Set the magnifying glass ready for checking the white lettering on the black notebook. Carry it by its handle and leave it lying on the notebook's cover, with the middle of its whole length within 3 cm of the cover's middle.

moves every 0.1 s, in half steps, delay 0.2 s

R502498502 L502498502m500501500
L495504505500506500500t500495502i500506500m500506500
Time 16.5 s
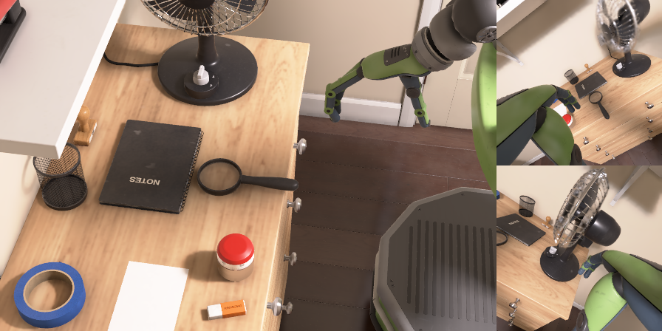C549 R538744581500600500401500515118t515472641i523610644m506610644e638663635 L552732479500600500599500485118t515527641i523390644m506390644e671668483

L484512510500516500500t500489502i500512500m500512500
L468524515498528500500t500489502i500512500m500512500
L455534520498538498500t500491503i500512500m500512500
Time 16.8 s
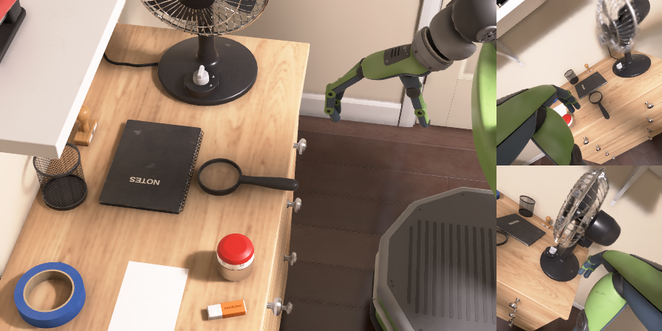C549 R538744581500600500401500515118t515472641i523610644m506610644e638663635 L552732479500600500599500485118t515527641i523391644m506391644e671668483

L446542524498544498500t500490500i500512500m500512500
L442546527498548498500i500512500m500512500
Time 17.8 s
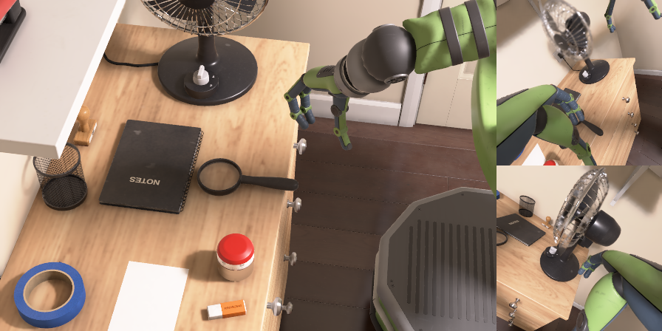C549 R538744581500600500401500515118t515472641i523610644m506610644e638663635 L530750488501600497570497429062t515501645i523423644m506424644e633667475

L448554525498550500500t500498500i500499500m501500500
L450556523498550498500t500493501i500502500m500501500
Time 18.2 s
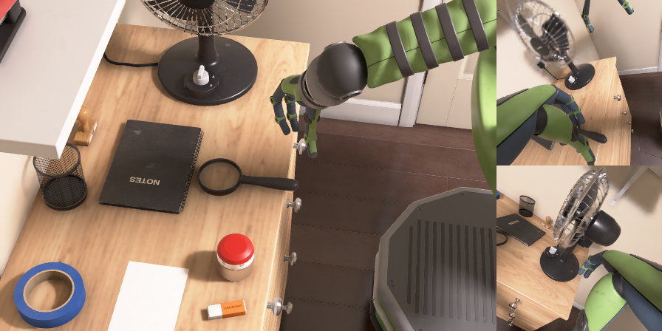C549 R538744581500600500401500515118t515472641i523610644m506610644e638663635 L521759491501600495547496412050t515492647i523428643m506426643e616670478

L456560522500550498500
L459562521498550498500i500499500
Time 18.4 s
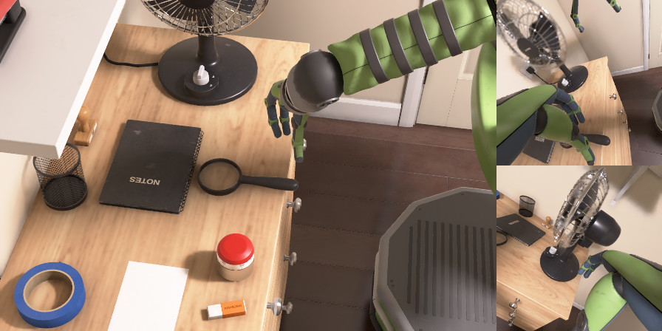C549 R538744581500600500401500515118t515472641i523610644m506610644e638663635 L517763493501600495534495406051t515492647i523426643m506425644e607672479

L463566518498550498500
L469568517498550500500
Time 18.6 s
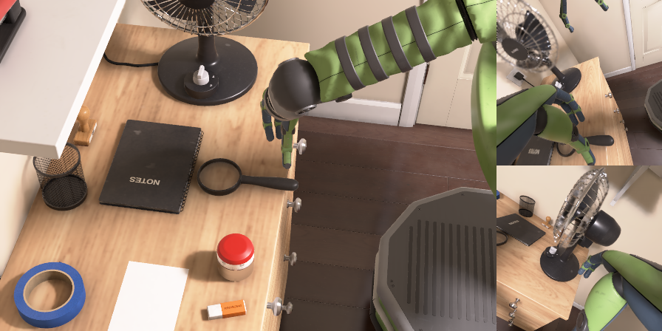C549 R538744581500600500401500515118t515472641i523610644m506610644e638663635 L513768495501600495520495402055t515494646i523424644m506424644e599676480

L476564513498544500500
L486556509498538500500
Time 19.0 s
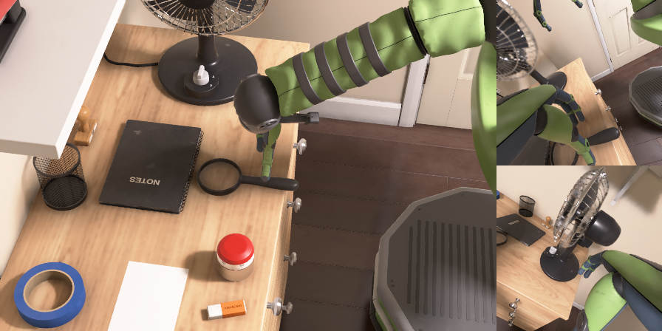C549 R538744581500600500401500515118t515472641i523610644m506610644e638663635 L508780497499600493494493400055t515494646i523424644m506424644e587683482

L500506502500506500500
hold
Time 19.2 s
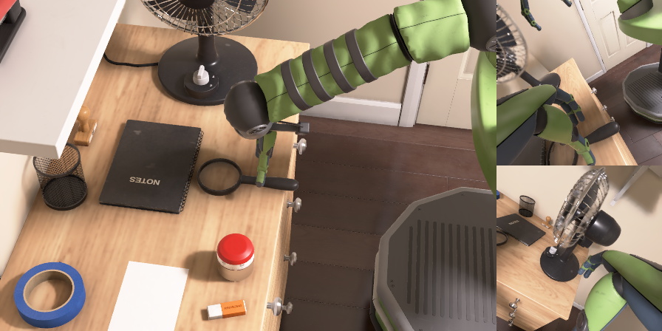C549 R538744581500600500401500515118t515472641i523610644m506610644e638663635 L507783497499600493486493401055t515494646i523424644m506424644e585685482

L502498502
hold
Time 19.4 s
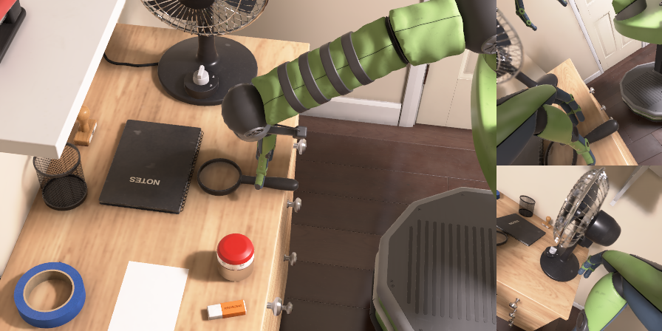C549 R538744581500600500401500515118t515472641i523610644m506610644e638663635 L507784497499600493485493401055t515494646i523424644m506424644e584685482

L502502502t500498500i500503500m500504500
L502516500t500492500i500509500m500509500
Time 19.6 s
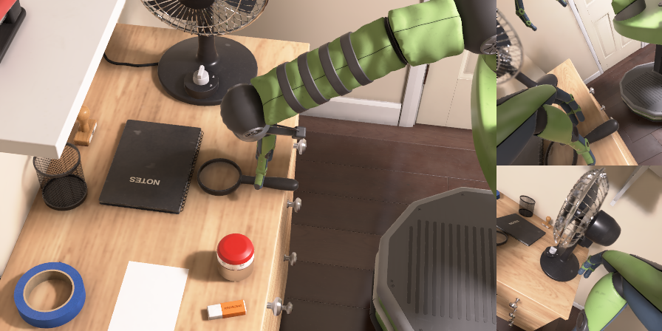C549 R538744581500600500401500515118t515472641i523610644m506610644e638663635 L507784497499600493484493401055t515494646i523424644m506424644e584685482

L502532498500498500500t500489500i500511500m500511499
L503542497t500495500i500505500m500505500
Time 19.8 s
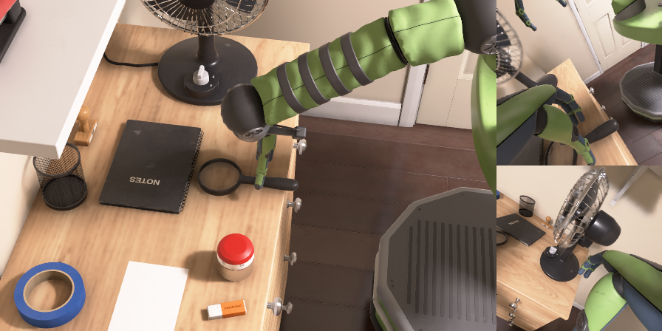C549 R538744581500600500401500515118t515472641i523610644m506610644e638663635 L507784497499600493484493401049t515492646i523428644m506428644e584685482

L504538499t500495500i500504500m500503500
L504530501t500495501i499504500m500502500
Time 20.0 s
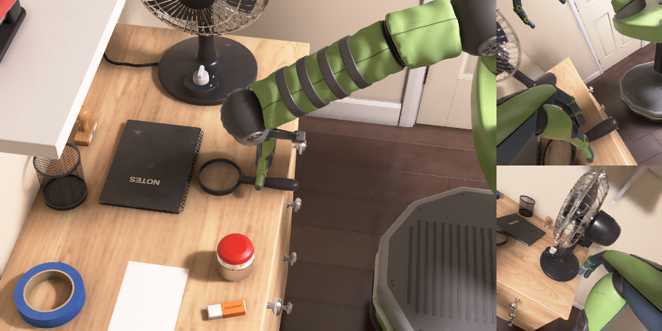C549 R538744581500600500401500515118t515472641i523610644m506610644e638663635 L507788497499600493485493401035t515484646i523434644m506434643e583686481

L502520502t500498500i500502500m500501500
hold
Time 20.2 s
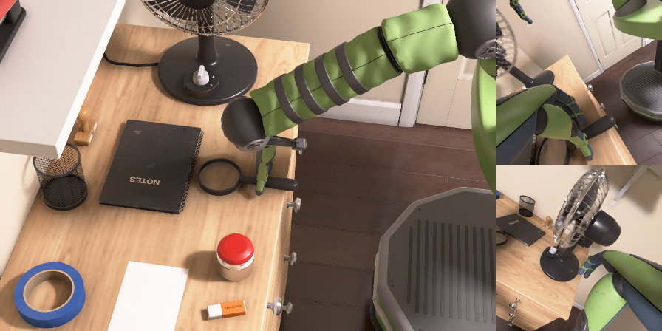C549 R538744581500600500401500515118t515472641i523610644m506610644e638663635 L507791497499600493485493401033t515483647i523436644m506435644e582687481

hold
hold
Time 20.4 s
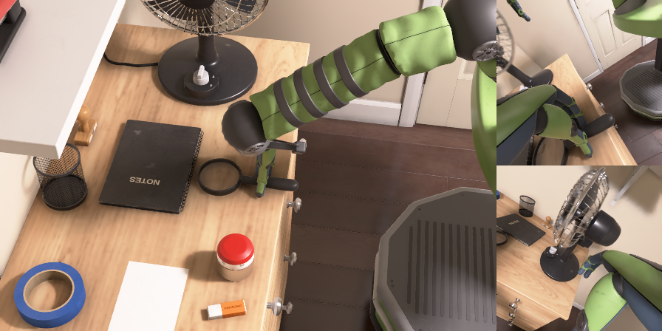C549 R538744581500600500401500515118t515472641i523610644m506610644e638663635 L507792497499600493485493401031t515482647i523437643m506435644e582688481

L502502502t500497500i500502501m500503500
Lt500495500i500504501m500505500
hold
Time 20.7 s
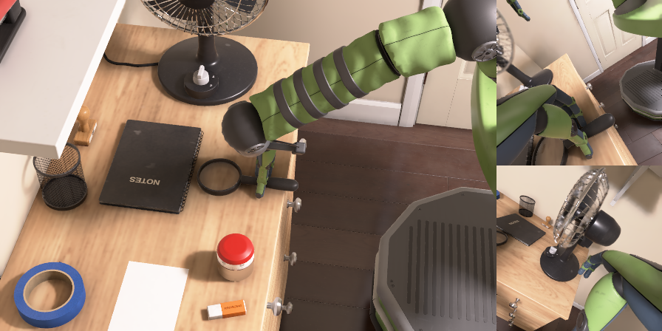C549 R538744581500600500401500515118t515472641i523610644m506610644e638663635 L507792497499600493485493401031t515482647i523437643m506436644e582688481

Lt500495500i500505500m500505500
L502504498t500495500i500506500m500505500
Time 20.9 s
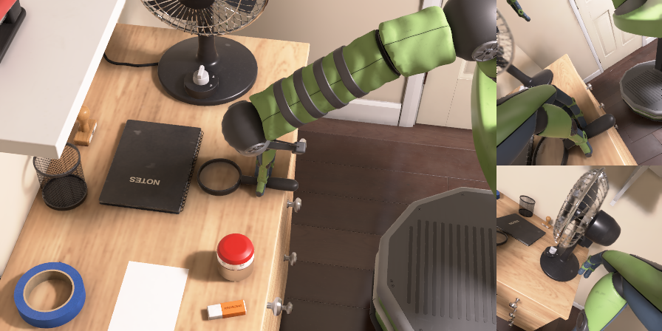C549 R538744581500600500401500515118t515472641i523610644m506610644e638663635 L507792497499600494485494401024t515478647i523439644m506440644e582688481

Lt500495500m500505500
Lt499500500i499500500m500502500
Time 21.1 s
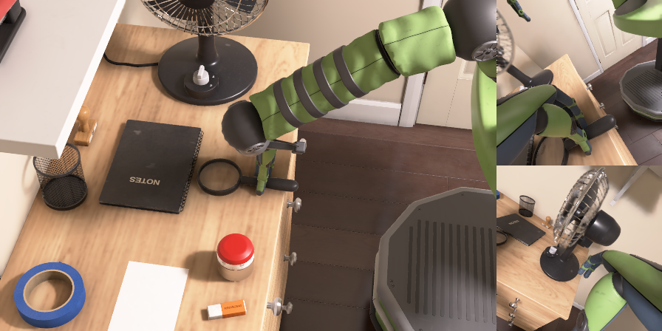C549 R538744581500600500401500515118t515472641i523610644m506610644e638663635 L507792497499600494485494401021t515477647i523441644m506441644e582688481

L502502498t500489500i499506497m500503498
L502496498t501477499i498513494m500506496
L502484500t502467497i497518492m500508495
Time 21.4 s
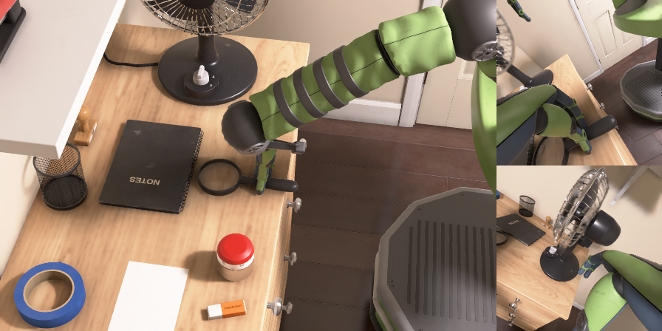C549 R538744581500600500401500515118t515472641i523610644m506610644e638663635 L507792497499600494485494401020t515477647i523442644m506443644e581688481

L502464500i497517493m500509496
L502446502i497518493m499510496
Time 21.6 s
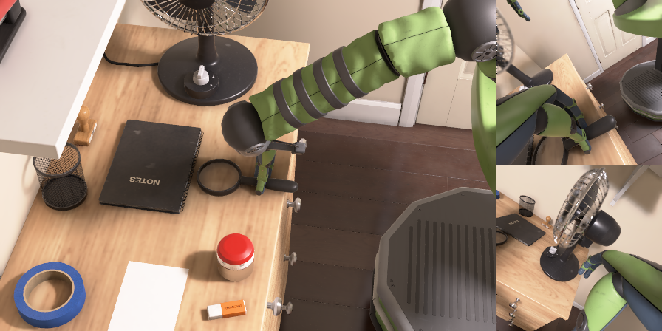C549 R538744581500600500401500515118t515472641i523610644m506610644e638663635 L507792497499600493485493401017t515475647i523443643m506443643e582688481

L502436502t504470497
L502436502m499511495
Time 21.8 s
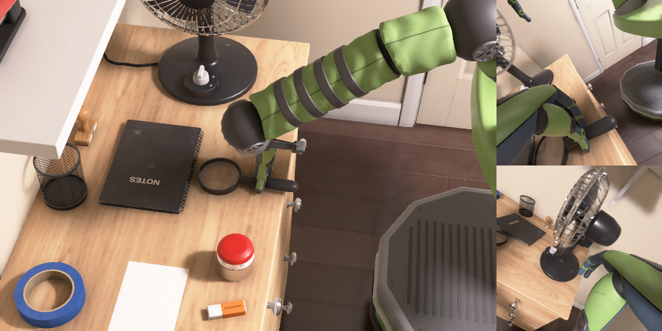C549 R538744581500600500401500515118t515472641i523610644m506610644e638663635 L507790497499600493485493401016t513473647i523443643m507443644e583687481

L502454502
L502474502t505470497i497517493m500511496
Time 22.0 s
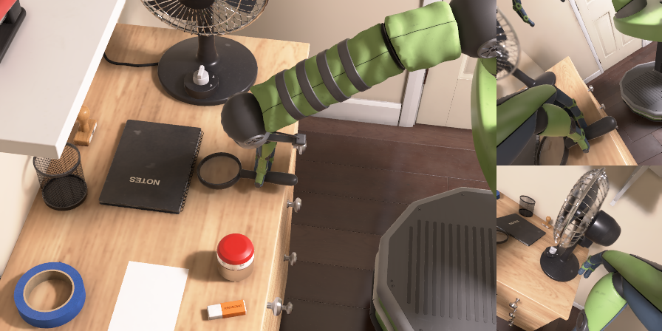C549 R538743581500600500401500515118t515472641i523610644m506610644e638663635 L507786497499600493485493401014t513472646i523444643m506444644e584686481

hold
hold
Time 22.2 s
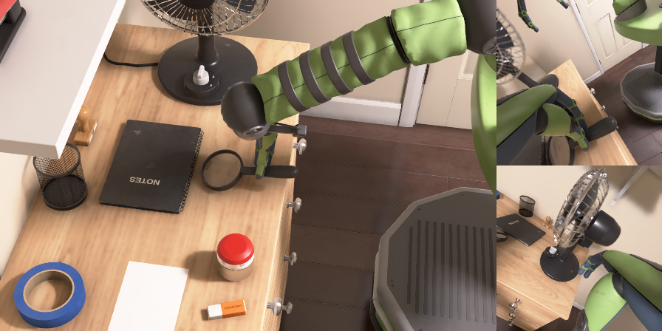C549 R538743581500600500401500515118t515472641i523610644m506610644e638663635 L507781497499600493485493401011t513471646i523446643m506445643e586684481

L502496502
hold
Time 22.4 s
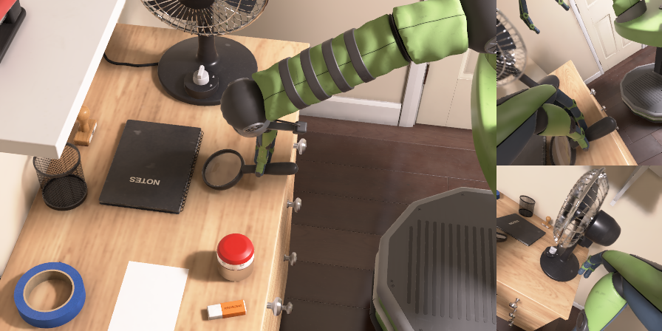C549 R538744581500600500401500515118t515472641i523610644m506610644e638663635 L507780497499600493485493401010t513471647i522446643m506445644e586684481

Lt506471496i498517493
hold
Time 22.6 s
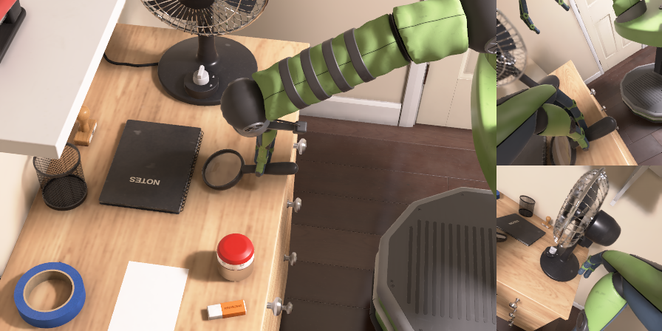C549 R538744581500600500401500515118t515472641i523610644m506610644e638663635 L507780497499600493485493401010t513471647i522446643m506445644e586684481

L504496501
hold
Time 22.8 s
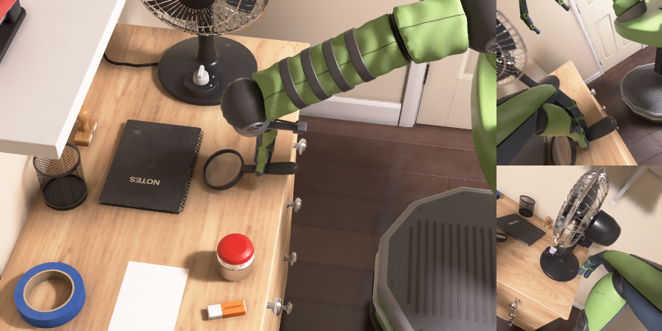C549 R538744581500600500401500515118t515472641i523610644m506610644e638663635 L507780497499600493485493401010t513471646i523446643m506446644e586684481

L505496503
hold
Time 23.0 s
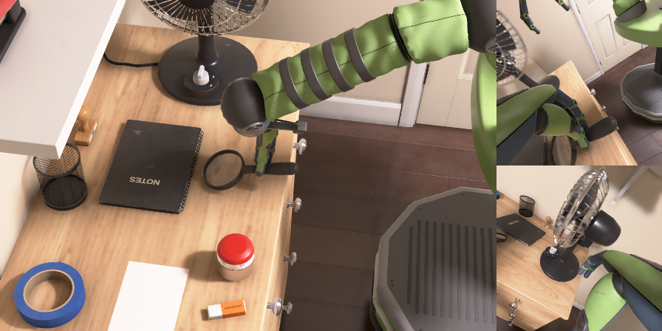C549 R538744581500600500401500515118t515472641i523610644m506610644e638663635 L507780497499600493485493401010t513471646i524446643m506446644e586684481

Lt507471497
L502496502
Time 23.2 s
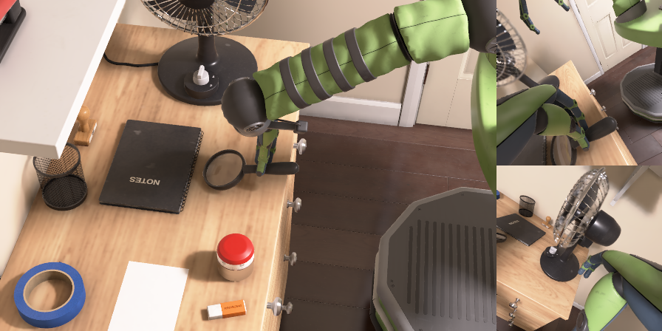C549 R538744581500600500401500515118t515472641i523610644m506610644e638663635 L507780497499600493485493401010t514471646i524446643m506446644e586684481

hold
L502506500
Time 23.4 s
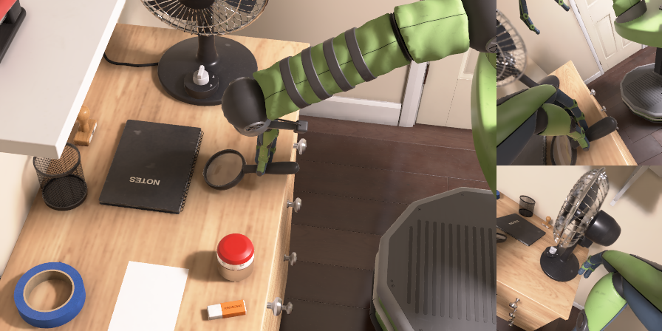C549 R538744581500600500401500515118t515472641i523610644m506610644e638663635 L507780497499600493485493401010t515471646i524446643m506446644e586684481

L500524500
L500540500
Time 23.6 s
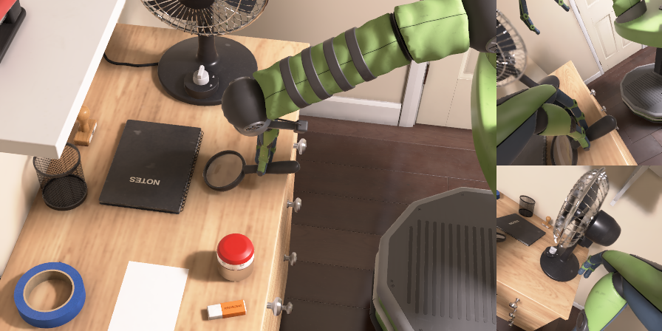C549 R538744581500600500401500515118t515472641i523610644m506610644e638663635 L507780497499600493485493401010t515471646i524446643m506446643e586684481

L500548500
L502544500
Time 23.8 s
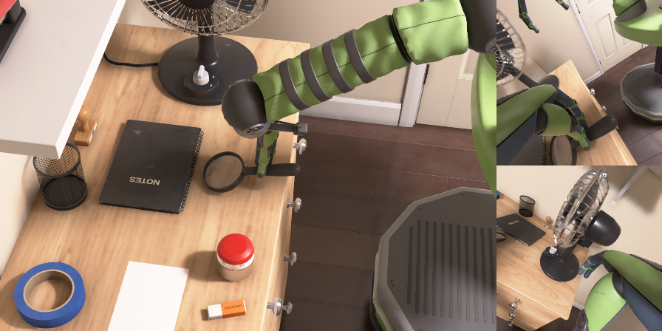C549 R538744581500600500401500515118t515472641i523610644m506610644e638663635 L507783497499600493485493401010t516471647i524446644m506446643e585685481

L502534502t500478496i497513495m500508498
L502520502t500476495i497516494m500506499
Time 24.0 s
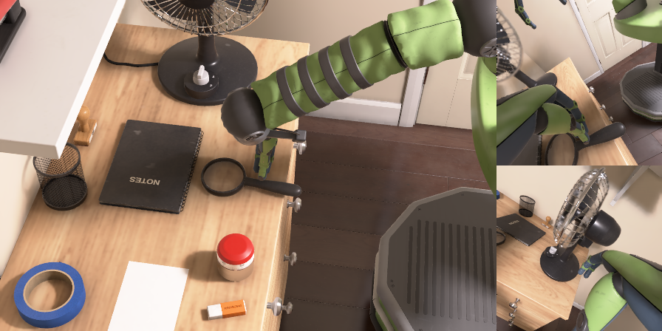C549 R538744581500600500401500515118t515472641i523610644m506610644e638663635 L507787497499600493485493401000t517460646i523451642m506453640e583686481

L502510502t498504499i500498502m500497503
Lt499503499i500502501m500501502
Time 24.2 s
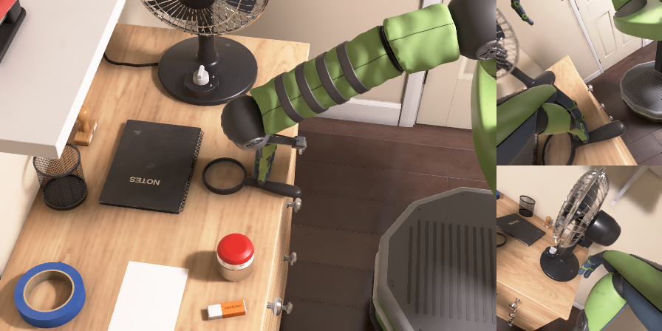C549 R538743581500600500401500515118t515472641i523610644m506610644e638663635 L507789497499600493485493401000t516460646i523451642m506454641e583687481

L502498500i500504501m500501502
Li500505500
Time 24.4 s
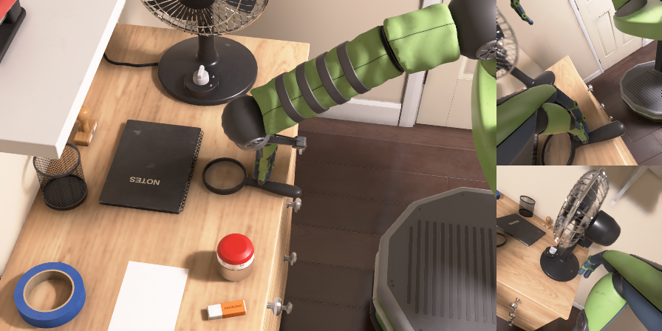C549 R538744581500600500401500515118t515472641i523610644m506610644e638663635 L507789497499600493485493401000t516461645i523450644m506453642e583687481

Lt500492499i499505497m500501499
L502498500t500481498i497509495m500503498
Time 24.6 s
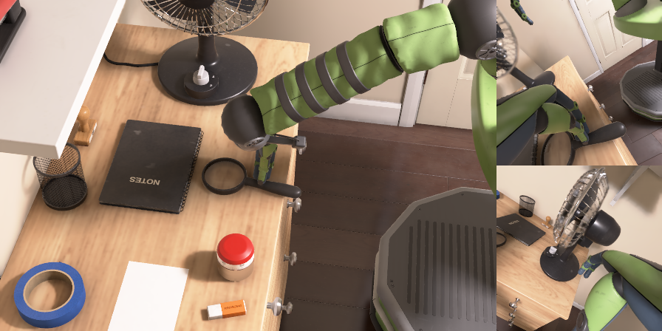C549 R538744581500600500401500515118t515472641i523610644m506610644e638663635 L507789497499600493485493401000t516463645i524453645m506455643e583687481

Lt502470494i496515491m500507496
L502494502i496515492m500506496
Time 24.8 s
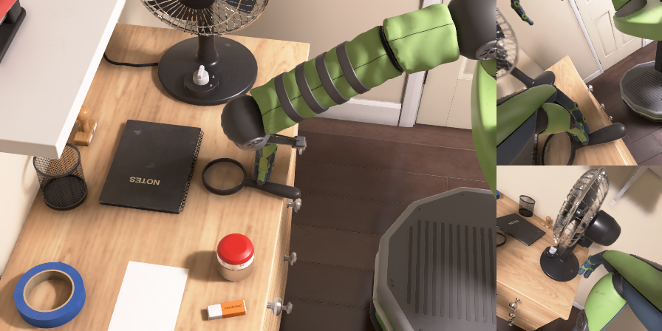C549 R538744581500600500401500515118t515472641i523610644m506610644e638663635 L507789497499600493485493401000t516461645i524453643m506455643e583687481

L502480502t500492499i499502497m500495499
L502464502t499521502i500484501m500477503
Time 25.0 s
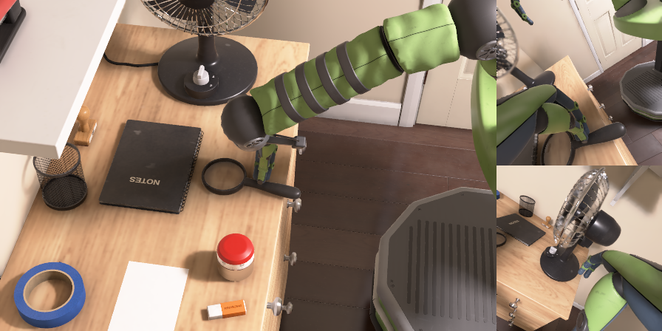C549 R538744581500600500401500515118t515472641i523610644m506610644e638663635 L507789497499600493485493401000t516458645i525453643m506455643e583687481

L502448502t499536500i500472501m499472502
L502446502t499536500m499479501
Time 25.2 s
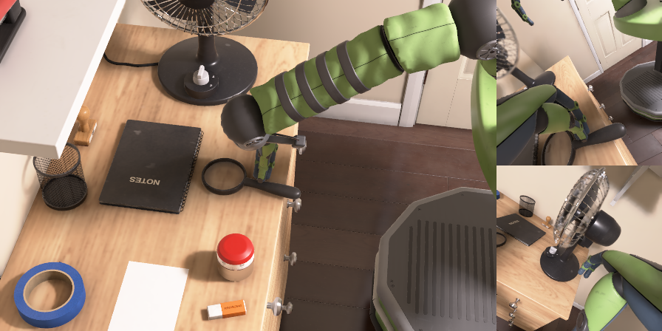C549 R538744581500600500401500515118t515472641i523610644m506610644e638663635 L507787497499600493485493401000t515459646i524449643m506448643e584686481

L504462499500504500500i499485500m499488499
L505482497500506500500t500508499
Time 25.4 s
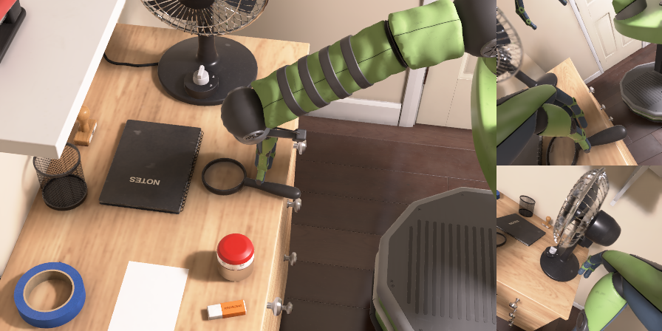C549 R538743581500600500401500515118t515472641i523610644m506610644e638663635 L507782497499600493485493401044t515487646i524428644m506428644e585685481

L507498492500510500500m501498500
L506504491500512500500t501500500
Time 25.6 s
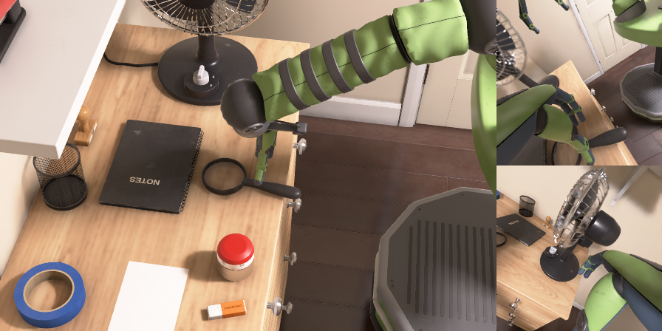C549 R538743581500600500401500515118t515472641i523610644m506610644e638663635 L507780497499600493484493401054t514494646i524425644m505425644e586684481

L506508491500514500500
L507508492500514500500
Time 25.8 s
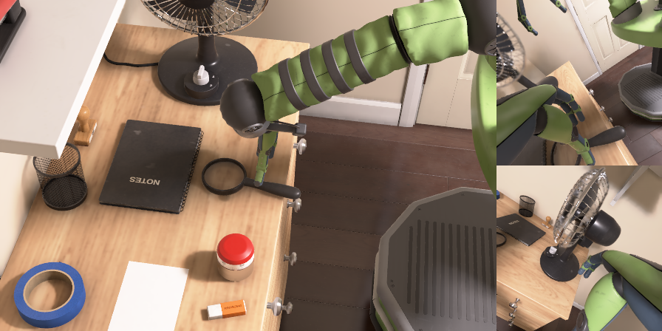C549 R538744581500600500401500515118t515472641i523610644m506610644e638663635 L507780496499600493481493402056t515494646i524424644m506424644e585685480

L507512492500514500500
L505512495500512500500
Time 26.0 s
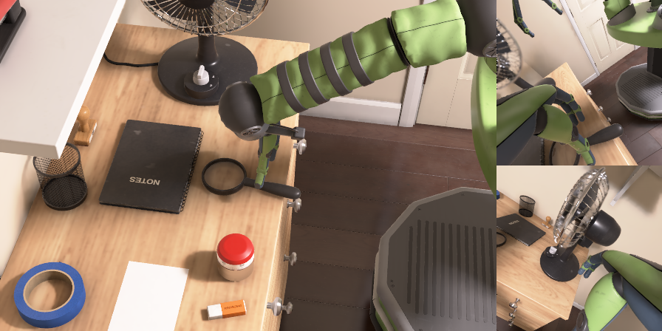C549 R538744581500600500401500515118t515472641i523610644m506610644e638663635 L508781495498600494477493403055t515494646i524424644m506424644e585685480

L503510497500510500500
L502508500498508500500
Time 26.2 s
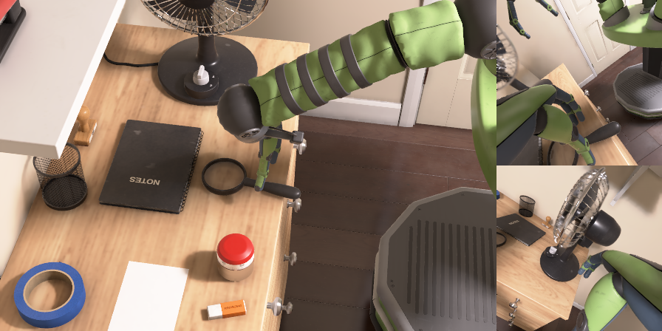C549 R538744581500600500401500515118t515472641i523610644m506610644e638663635 L508782494498600494473493404055t515494646i524424644m506424644e584686480

hold
hold
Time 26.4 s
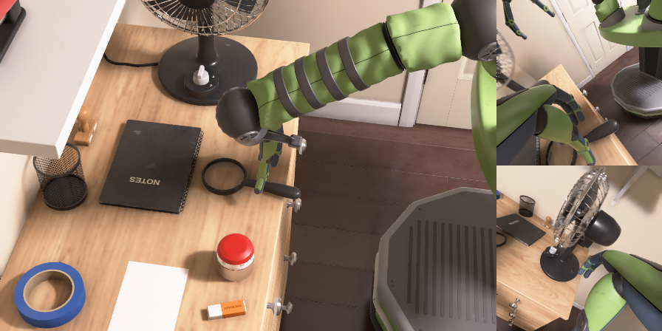C549 R538744581500600500401500515118t515472641i523610644m506610644e638663635 L508783494498600494471493405055t515494646i524424644m506424644e583687480

hold
L504514501t500499500i500502500m500502500
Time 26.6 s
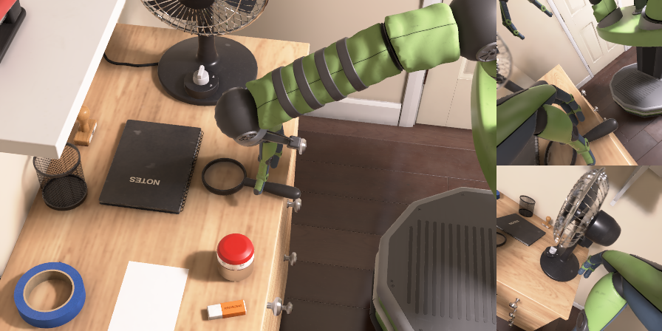C549 R538744581500600500401500515118t515472641i523610644m506610644e638663635 L508784494498600493470493405055t515494646i524424644m506424644e583687480

L505530503500502500500t500493501i500507500m500507500
L505540503t500492501i500508500m500507500
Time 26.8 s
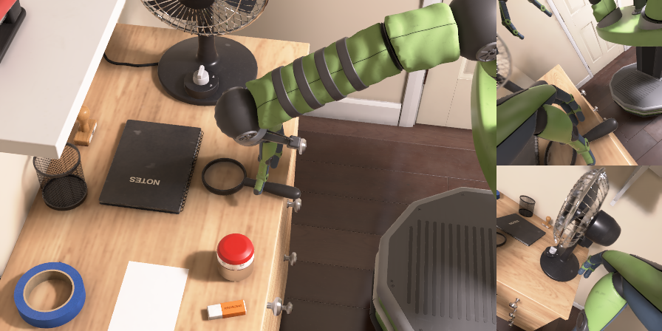C549 R538744581500600500401500515118t515472641i523610644m506610644e638663635 L508784494498600493470493405055t515494646i524424644m506424644e583687480

L503538503t500492501i499505499m500503499
L502530502t500499500i500502500m500502500
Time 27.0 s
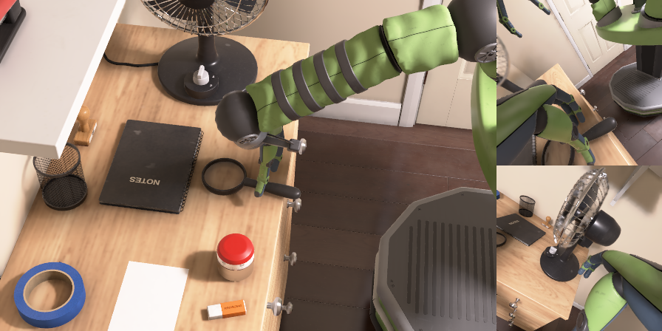C549 R538744581500600500401500515118t515472641i523610644m506610644e638663635 L508788494498600493469493405045t515489646i524430644m506430644e582688480

L502520502t500496500i500504500m500505500
Lt500495501i500503500m500502500
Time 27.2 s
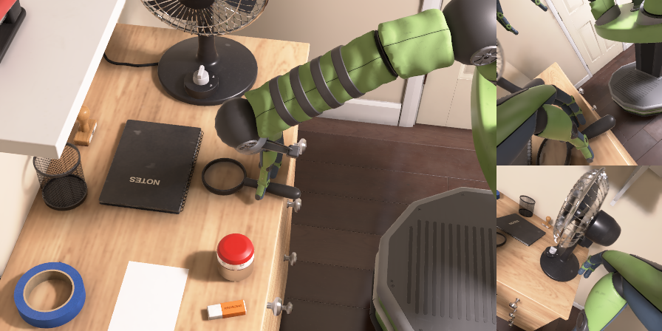C549 R538744581500600500401500515118t515472641i523610644m506610644e638663635 L508791494498600493469493405040t515486647i523432643m506431643e581689480

L502504502t500482501i499510497m500505498
Lt500499500i500501500m500501500
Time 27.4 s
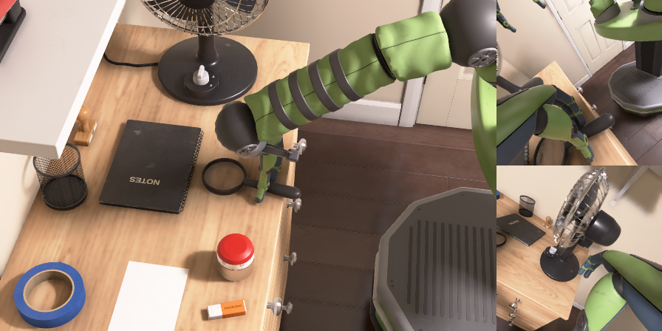C549 R538744581500600500401500515118t515472641i523610644m506610644e638663635 L508792494498600493469493405035t515484647i523434644m506434644e580689480

Lt500495500i499504499m500504499
Lt500507499i500497502m500500501
